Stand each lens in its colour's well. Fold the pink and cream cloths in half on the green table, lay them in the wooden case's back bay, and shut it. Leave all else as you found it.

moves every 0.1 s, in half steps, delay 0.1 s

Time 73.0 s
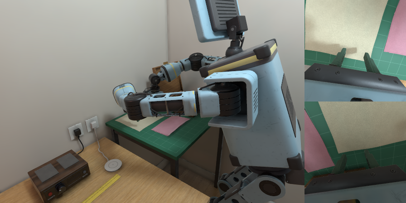C521 R498626538501600500425501566054e571550545 L461627499518596519576499435055e481568417

R464530523 L462530525
R480536512 L479534513
R493530504 L490530504
R497520500500500500500 L499522501
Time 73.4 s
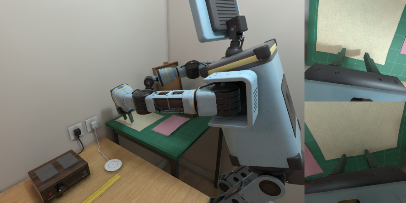C521 R489633543500600500425501566054e563561535 L452634504517597519576499435055e488571432

R499510501 L499512501
hold
R500502500 L500500500500500500500
hold
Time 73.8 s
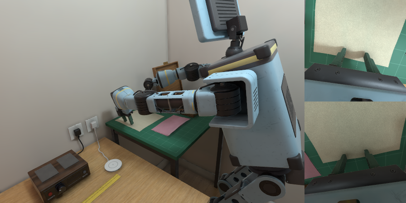C521 R489635544500600499424501566054e563563534 L452636504517597519576500435055e488571433

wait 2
R497502500 L500502500
R487506499 L500508500
R483512497 L500512500
R489512497 L500512500
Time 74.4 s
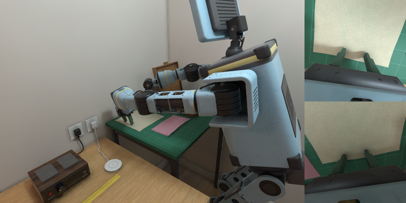C521 R487636543500600499425501566054e560566528 L452637504517597519576500435055e489572433

R496508499 L501508501
R499508499 L501508501
L501510501
hold
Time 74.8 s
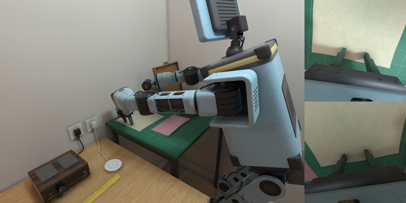C521 R486637543500600500425500566054e559567525 L452638504517597519576500435055e489572434

hold
L501508501
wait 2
R499508501499500499490 L500508503500500500490
R497508503499500499490 L499508504500500500490
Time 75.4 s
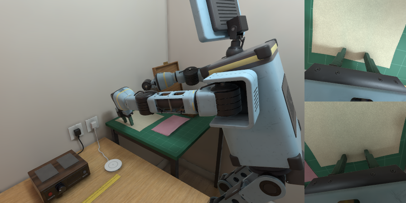C521 R486637544500600501425500566047e558568524 L452638504517597519576500435050e489572434

R497508500499498499490 L496508504500500500490
R499508499499498499490 L496508504500500500490
R500508500497500500490 L496508504500500500490
R501508499499500499490 L497508503500500500490
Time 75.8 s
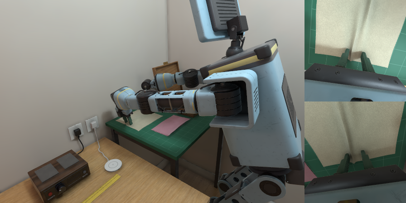C521 R485637544500600501424500565032e557570520 L451638505517597519576500435031e491572436

R501508499499500499490 L499508501500500500490
R501508499499500499490 L500508500500500500490
R501508499499500499490 L500508500500500500490
R501508499499500499492 L500508500500500500491
